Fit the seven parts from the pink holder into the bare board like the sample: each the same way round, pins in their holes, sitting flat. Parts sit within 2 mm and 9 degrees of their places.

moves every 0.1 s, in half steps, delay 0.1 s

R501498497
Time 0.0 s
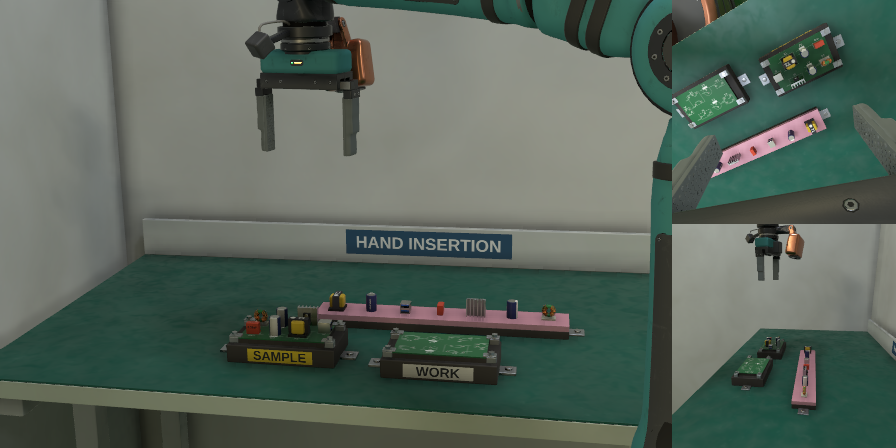C514 R489554561500600500410500544110

E505510
E517534
E530562
E538579
E536574
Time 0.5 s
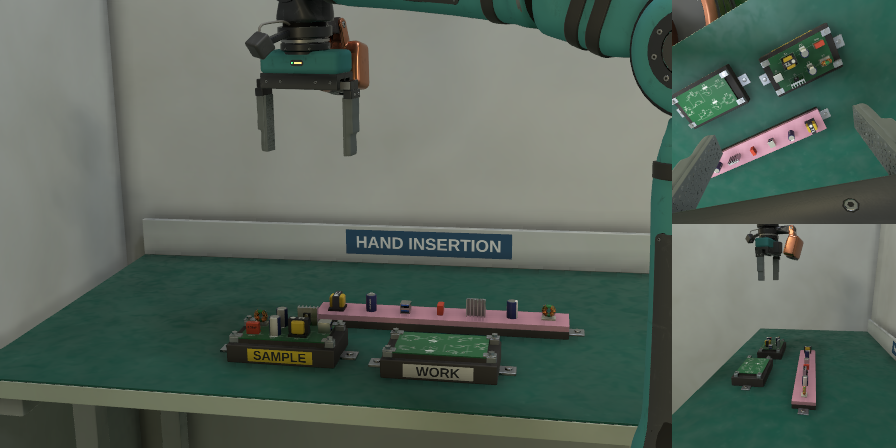C514 R489554561500600500410500544110

E524549
hold
hold
hold
hold
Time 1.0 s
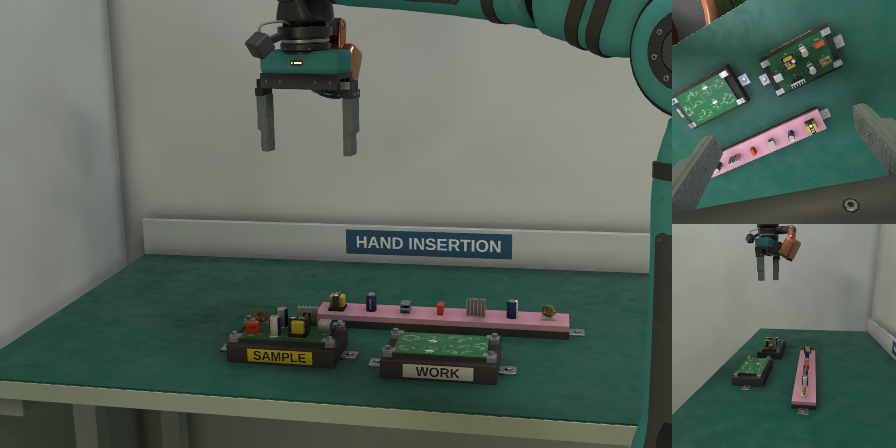C514 R489554561500600500410500544110

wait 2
R503504501502494499460
R505514506505484497460
R511538522515462495460
R515560537527438492460
R519580553536414494473
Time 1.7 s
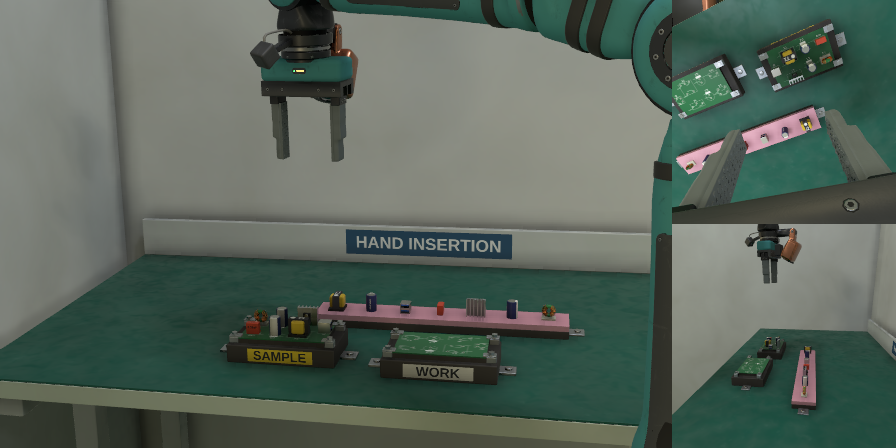C514 R490557563501600504406500534057

R520588561543400497500
R520592566547392504500
R518594565548392511500
R515588560544398515500
R514584556538406519500
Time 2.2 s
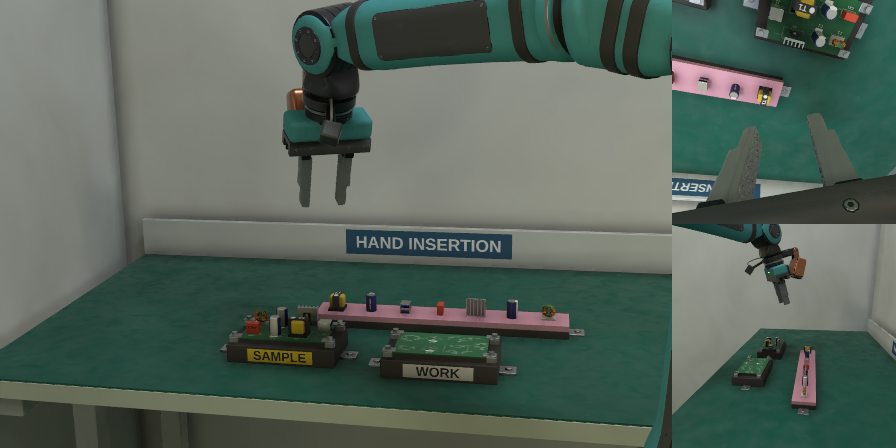C514 R493575575488595529406499466040

R512580551535416520500
R514580551529424522500
R515580550526430523500
R516580549520436522500
R514582548517438523500
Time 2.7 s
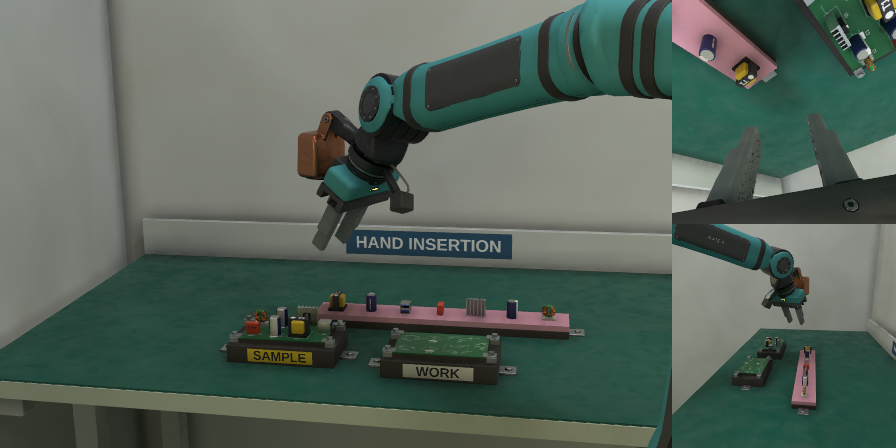C514 R495592586457584532439499421040

R515584546514438524500
R513578541511442523500
R510560531509454520500
R507538519506468515500
R504518507
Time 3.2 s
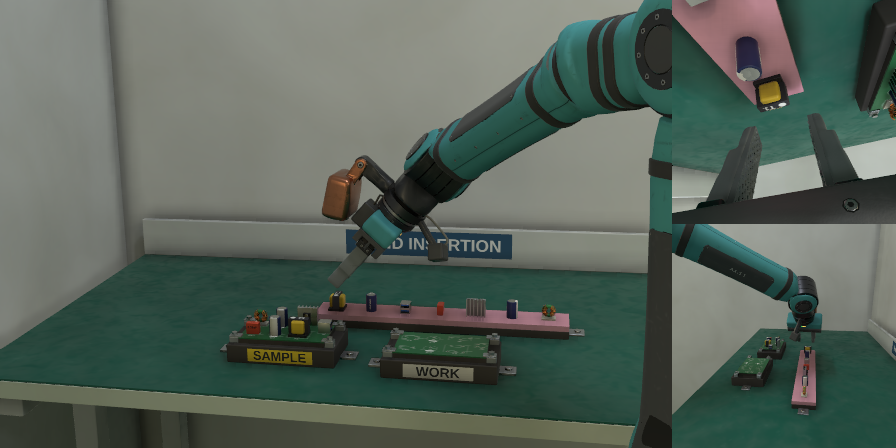C514 R497608594435574518473499404040

hold
hold
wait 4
R501496496
hold
hold
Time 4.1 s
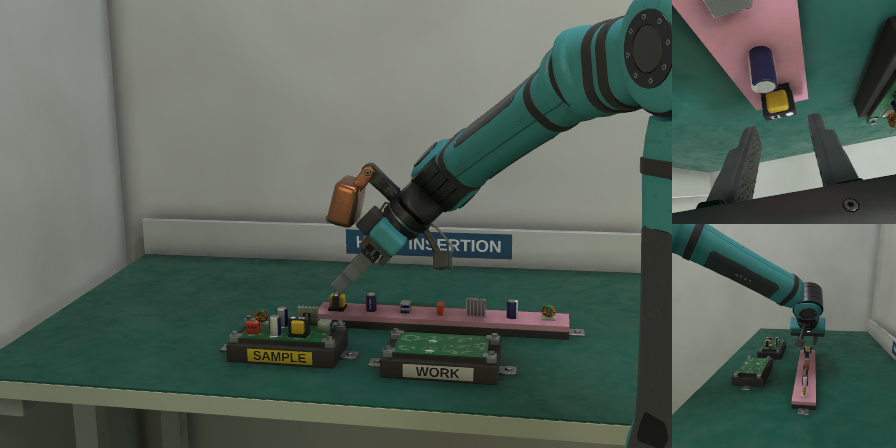C514 R498610595433572515478500402040

hold
R500498498
R496506501
R490516502
R488528503
R488534503
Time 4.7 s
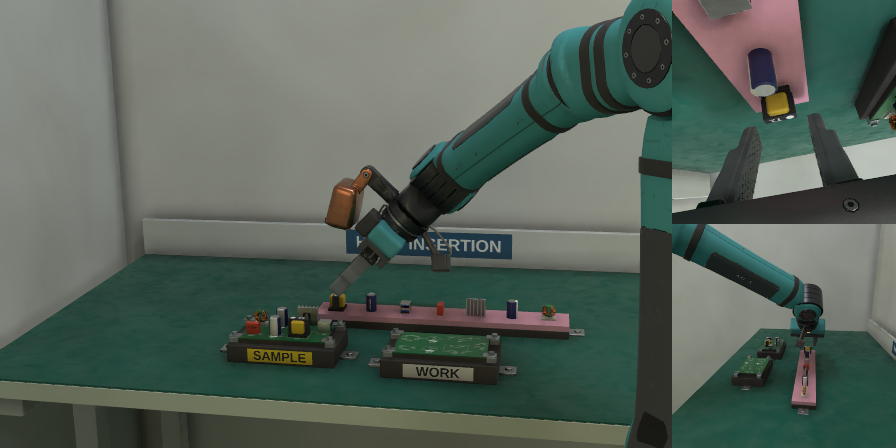C514 R497611595433572515478500402040

R492528500
R496520499
hold
hold
hold
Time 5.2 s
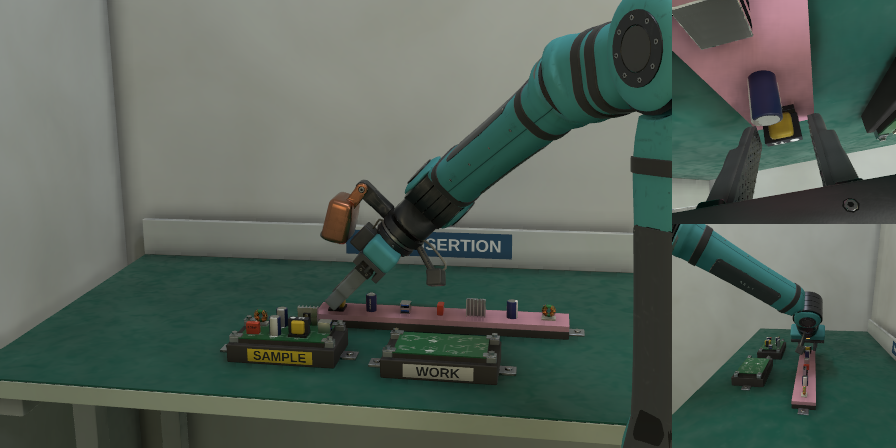C514 R495616596433572515478500402040

hold
R500498498500498500460
hold
hold
hold
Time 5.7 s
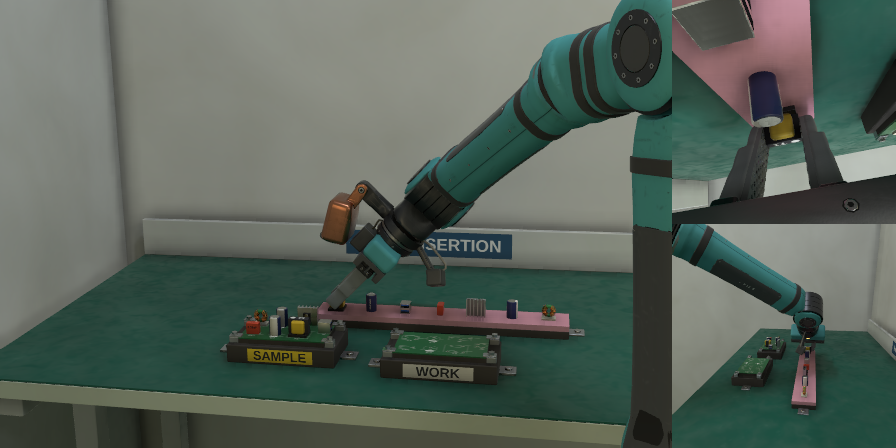C514 R495616596432572514479499402027

R502496498
R502488498
R502478498500502500500
R503456495502506500500
R506440490502514500500
R519442475502538500500
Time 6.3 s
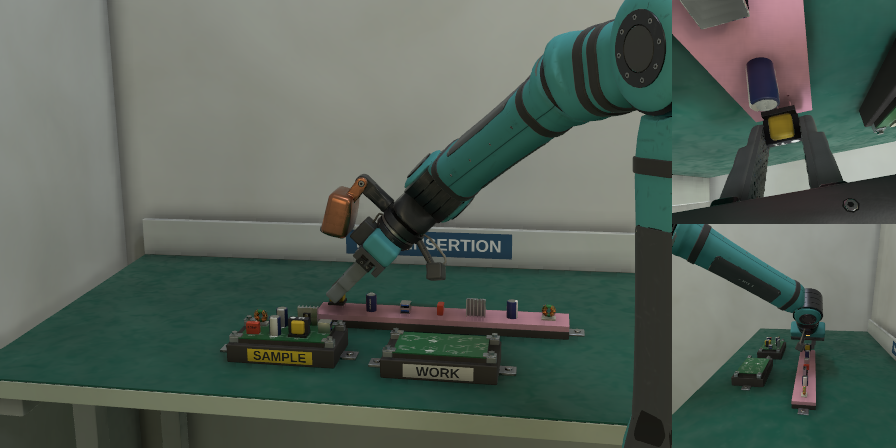C514 R495613596433572515477500403027

R533456459500562500500
R546474443500576500500
R553486434500576500500
R556492427503570501500
R557494420503560501500
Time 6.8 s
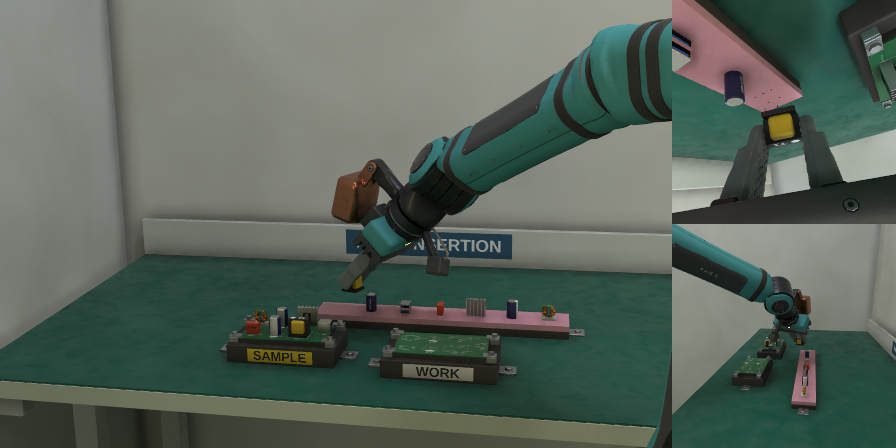C514 R503606587445573541440499420027

R561496413503554500500
R565496406501550501500
R566496401500548500500
R566498402500548500500
R564498406500548500500
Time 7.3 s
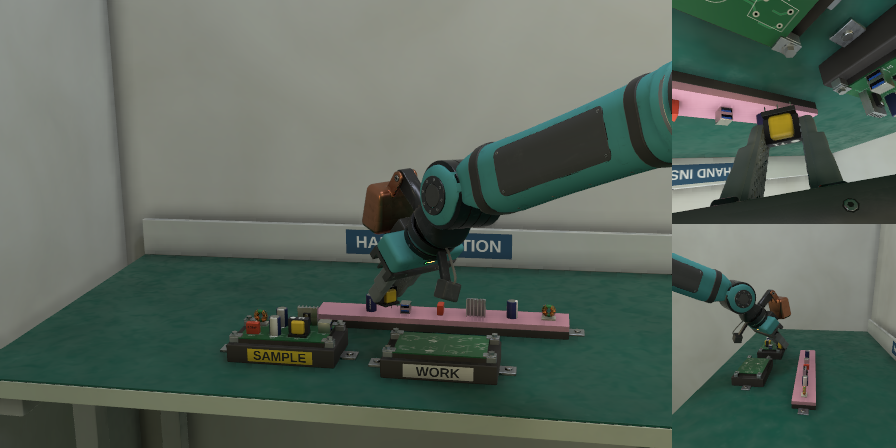C514 R515606569463572558415500447027

R563498412500552500500
R561498419500556500500
R559500423500560500500
R558506427500570500500
R559512428500580500500
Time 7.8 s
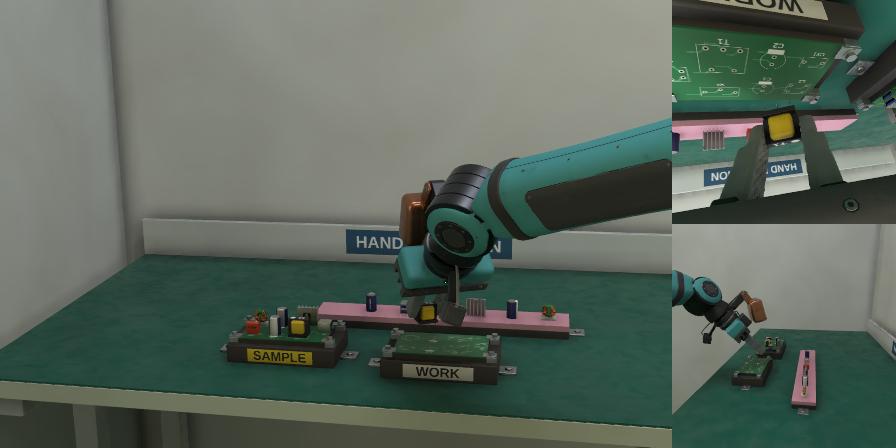C514 R527606552486573567402500480027

R549516441502572498500
R536514455502556498500
R518512475502534498500
R508508487
hold
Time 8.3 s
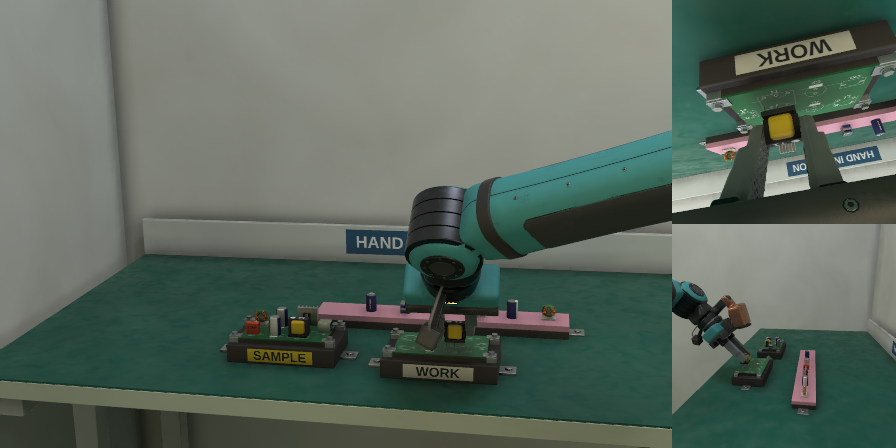C514 R535609542513572568402500520027

hold
hold
hold
R498498498
hold
R496498499
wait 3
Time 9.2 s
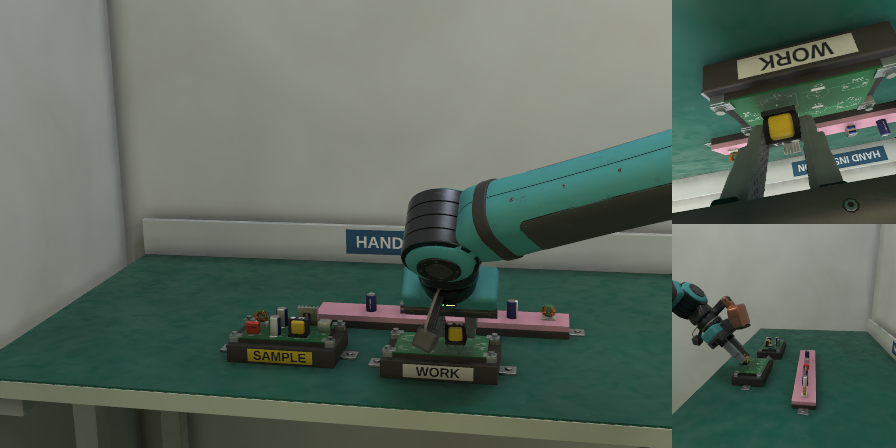C514 R535609542515572568402500521027

R499502504
R500504510
R500506510
R500508508
R499508504
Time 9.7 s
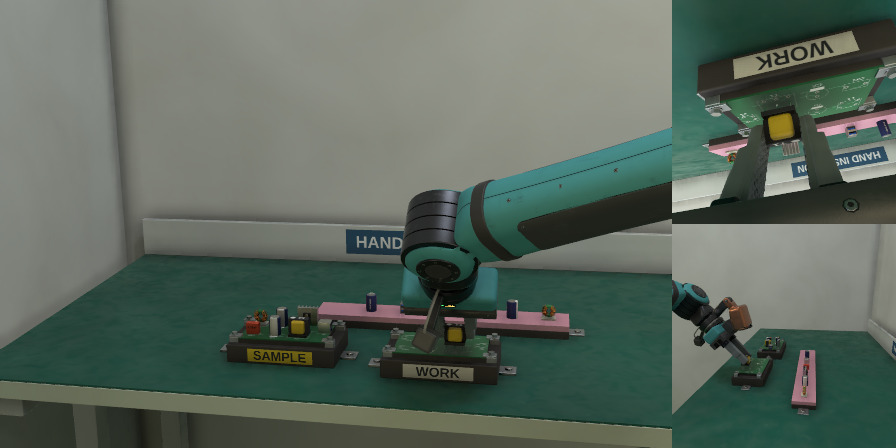C514 R535610543515572568402500521027

R498508502
R498510500
R500510498
R500508498
hold
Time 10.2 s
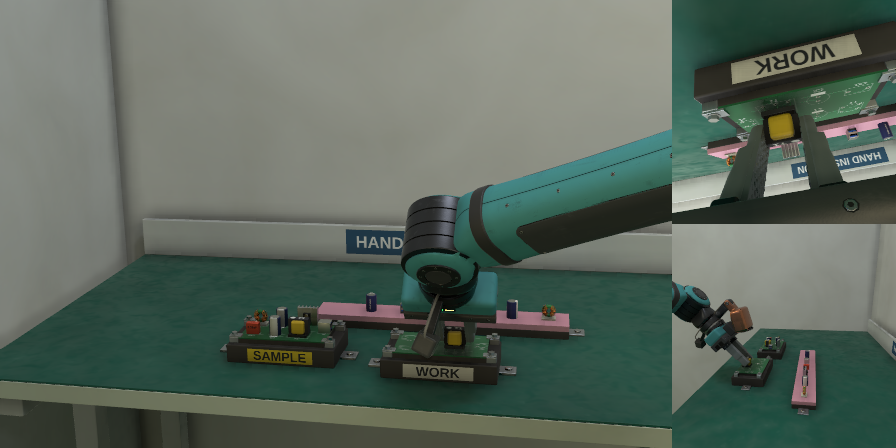C514 R535611544515572568402500521027

hold
R500504498
R500498498
hold
R500500498
R500500500
hold
R500504500
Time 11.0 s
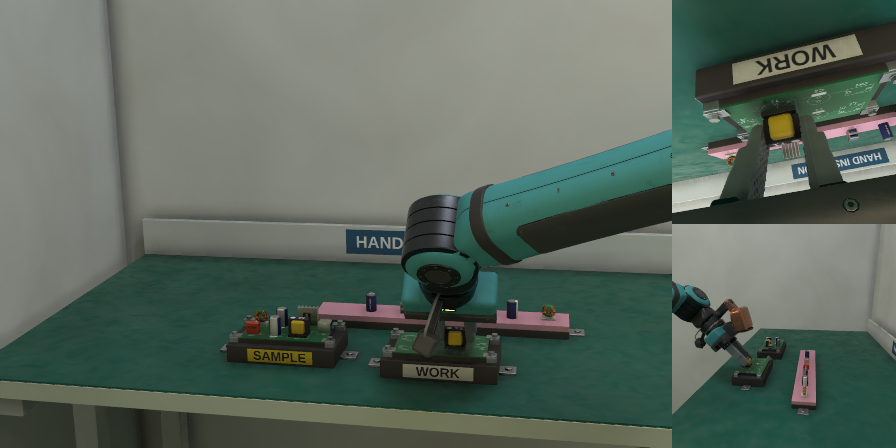C514 R535612544515572568402500521027

R500506498
R498506498
hold
hold
hold
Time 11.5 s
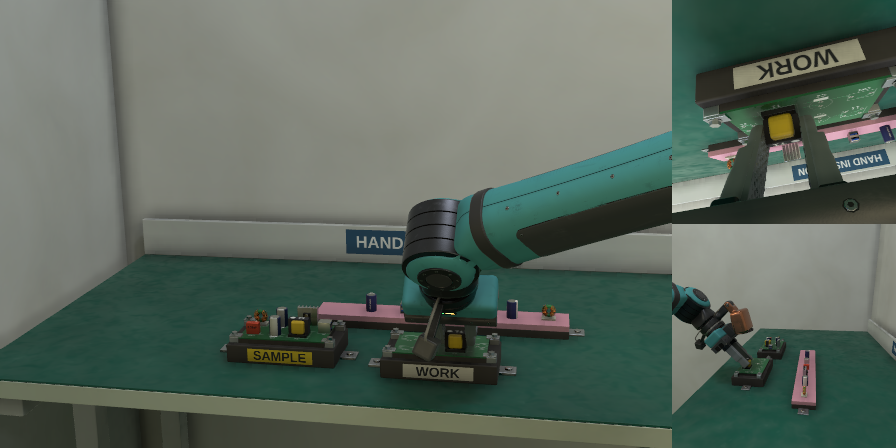C514 R535613544515572568402500521027

R498500498498500500510
R498500498498500500509
hold
hold
R500494500
R500486500
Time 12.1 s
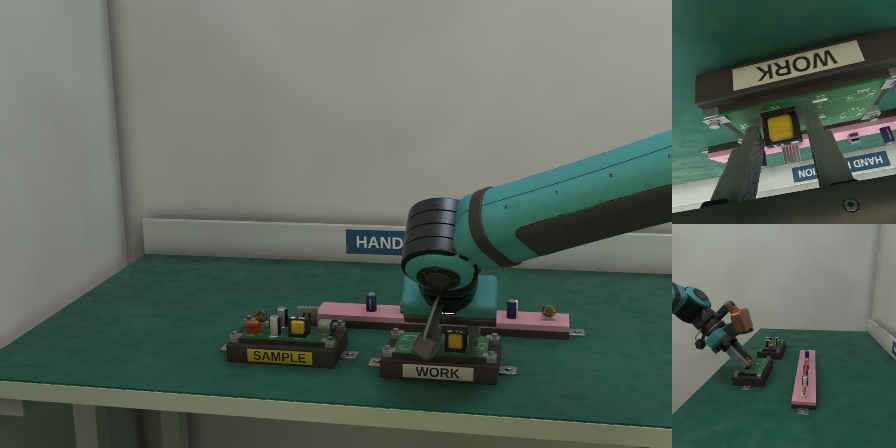C514 R535613544515573567402500521036

R498468500
R498448500
R493442514
R486450538
R477468573
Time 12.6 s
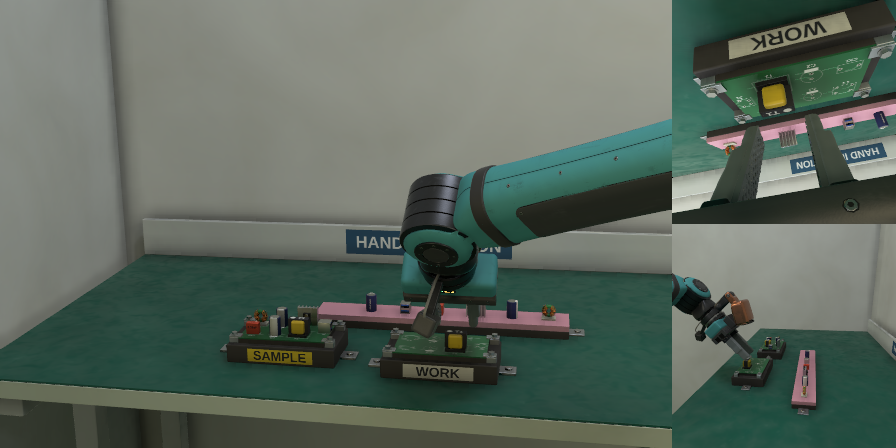C514 R535605545514573567402500521036

R465484610498500500500
R458498636496500501491
R453508651
R453522653496500501500
R455536649
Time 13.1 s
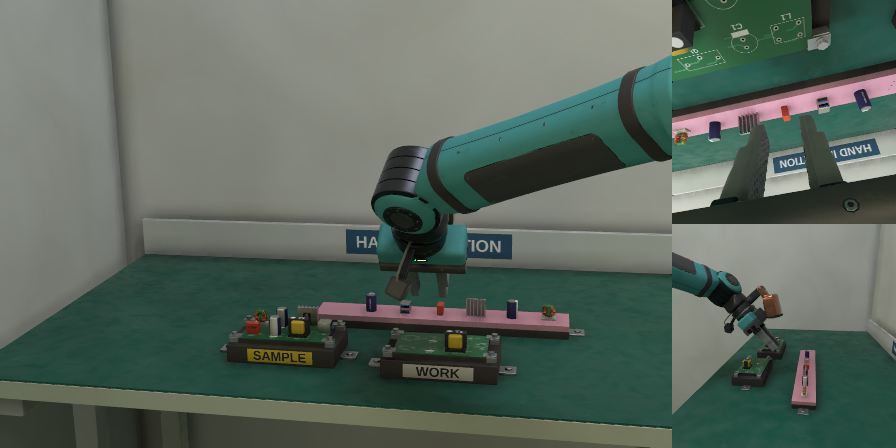C514 R528603568514574565402500521027

R464542625498500500500
R474538588
R484524551
hold
hold
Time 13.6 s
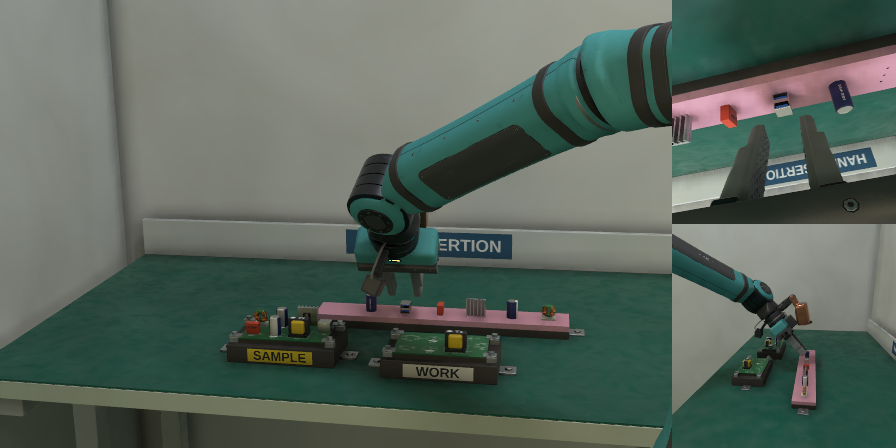C514 R522610588514576564402500522027

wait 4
R502498498
R503498497
hold
hold
R502496498
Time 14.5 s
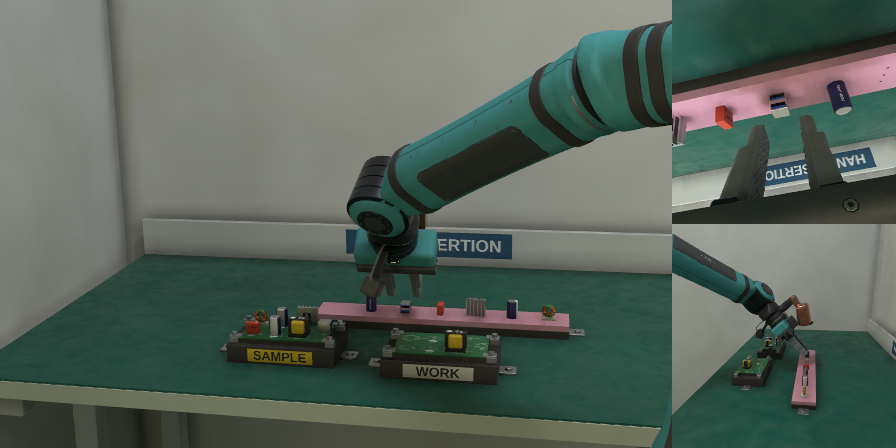C514 R522611589514575564402500521027

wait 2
R502504502
R504512507
R505522511
R503528512
R501524506
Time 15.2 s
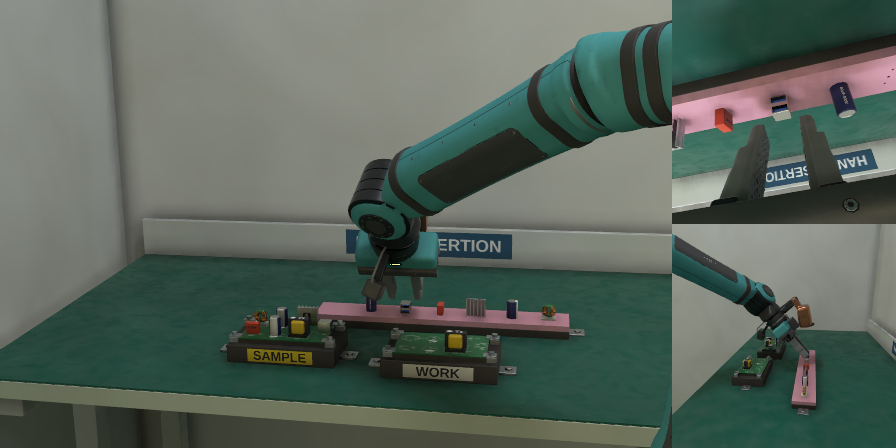C514 R522613590514575564402500521027

R500516502
R502508500
hold
hold
hold
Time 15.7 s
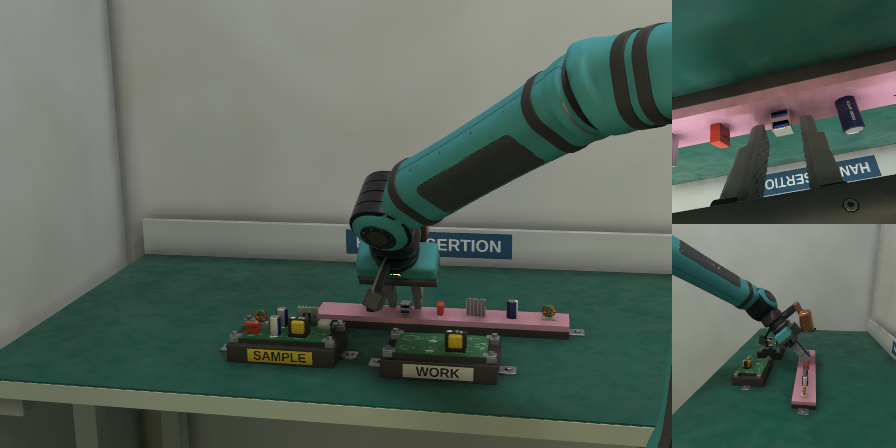C514 R523616591514575564402500521027

hold
R500496498500500500473
hold
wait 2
R502494498
R502486498
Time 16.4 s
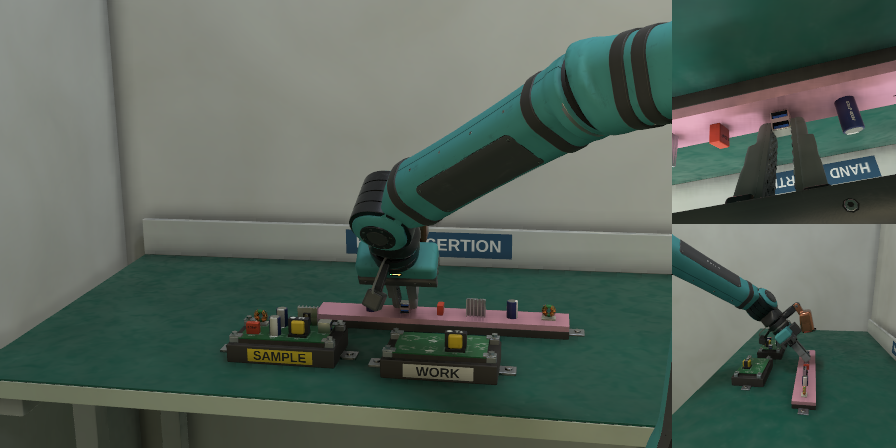C514 R522616591514575564402500521014

R503468493500496500500
R504446489500486500500
R508438478500470500500
R515448464500452502500
R521464450500440502500
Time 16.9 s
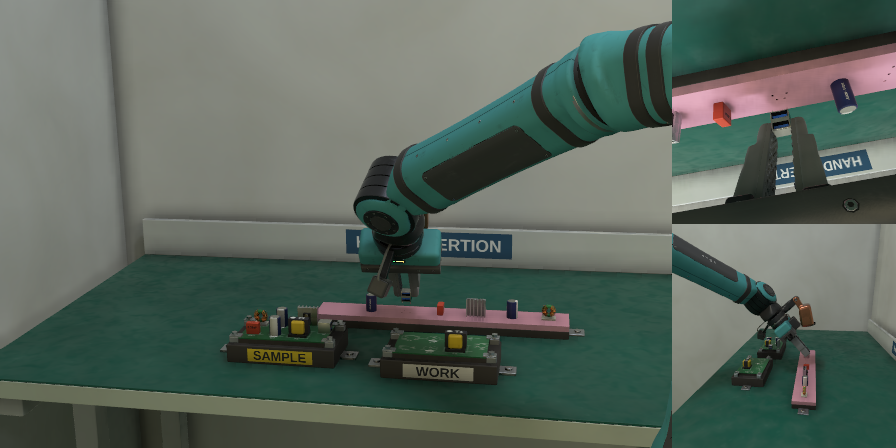C514 R523610590510576565401501515014

R529478437500436502500
R532488430502438500500
R537492425502440500500
R541496420502444500500
R542498418500446500500
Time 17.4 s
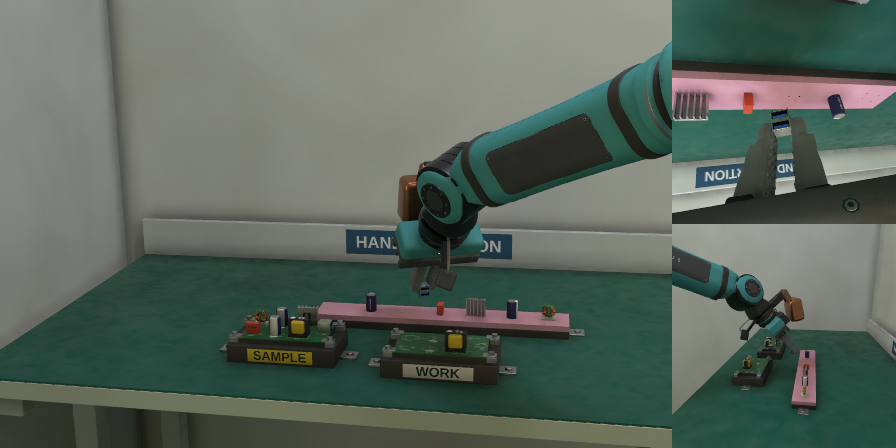C514 R528606578483576563403500474014

R542498417500448500500
R537498420500446500500
R533498423500444500500
R531496425500438500500
R527498428500430500500
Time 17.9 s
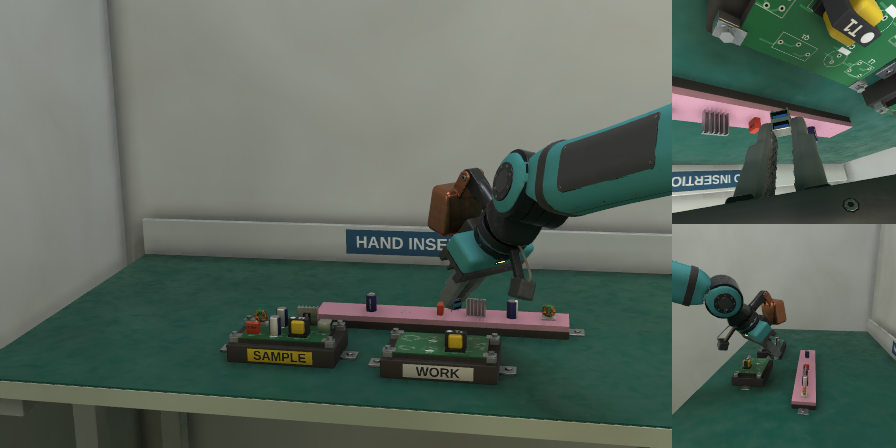C514 R537606563462576553419500442014

R526496430502424501500
R525504431501418501500
R525514435501414502500
R521520447498428501500
R512522465498450501500
